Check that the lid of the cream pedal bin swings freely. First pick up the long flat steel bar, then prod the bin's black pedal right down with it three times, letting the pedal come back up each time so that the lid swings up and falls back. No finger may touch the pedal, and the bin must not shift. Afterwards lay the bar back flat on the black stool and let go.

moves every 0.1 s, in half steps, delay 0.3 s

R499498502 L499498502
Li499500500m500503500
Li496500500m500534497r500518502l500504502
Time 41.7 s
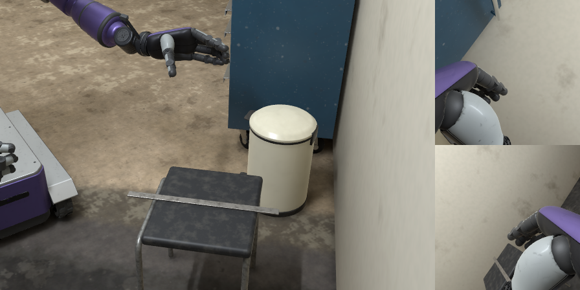C534 R362682530585510553552507415168t526482716i537682718m507683719r478684713l451681680e163684542 L483693665548515413413523456168t526518716i537318718m507317719r478316713l451319680e325666782

Li493500499m501577474r501572489l503539511
Li492500499m503595433r503603448l510593492
Li494499499m503568425r504588407l513606444
Lm503528446r503540419l507566419
Lm501506479r502507457l503519435
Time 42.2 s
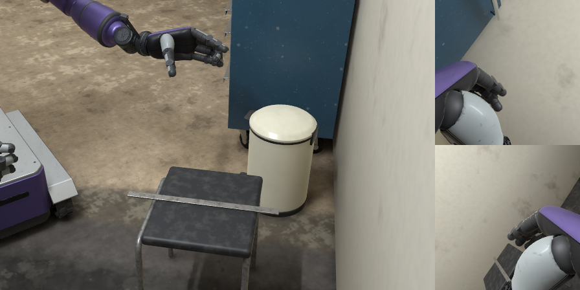C534 R362682530584510553552507415168t526482716i537682718m507683719r478684713l451681680e163683542 L483693665548515413413523456136t526519716i530318718m508396691r478390699l455365691e324666782

Lm501502489l500499477
Lm500500492r501500496l501500497
Ll501500497
Ll501499495
Ll501500497
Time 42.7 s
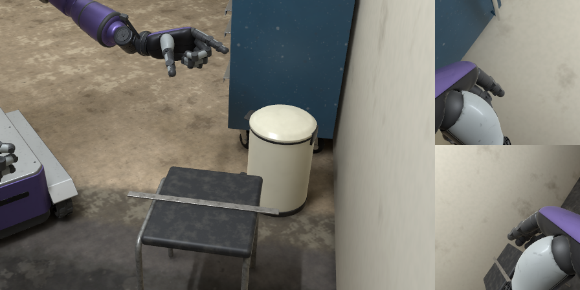C534 R362682530584510553552507415168t526482716i537682718m507683719r478684713l451681680e163683542 L483693665548515414413523456122t526519716i527317717m511424632r483430617l462433609e324666781

L499500502t500498501i499510502l500499498
R498498499 L491504489t500490501i499518502e503518481
R498498493 L481506470501500498500t500487502i500518502e502520479
R496498483500502500500 L469508453504498498500t500487501i500513500e499526470
R494498474500504500500 L463508442507498498500i500512500e500526472
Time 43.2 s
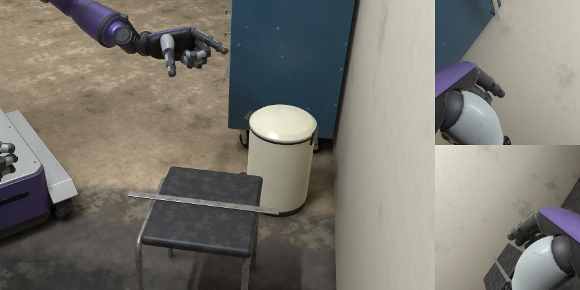C534 R362682530584510553552507415168t526482716i537682718m507683719r478684713l451681680e163683542 L483693665548515414413523456119t526518716i526323719m511423630r483430615l463432605e324666782

R490498465500506500500 L454510430510500498500i500512500e503530469
R490498460500508500500 L448512419510500498500t500496498i500512500e516526475
R489498454500510500500 L445512414513500498500t500490500i500512500e528524476
R490498450498512499500 L446512412514500499500t500488500i500512500e536526476
R490498444498514499500 L446514412515502497500t500488500i500512500e527534465
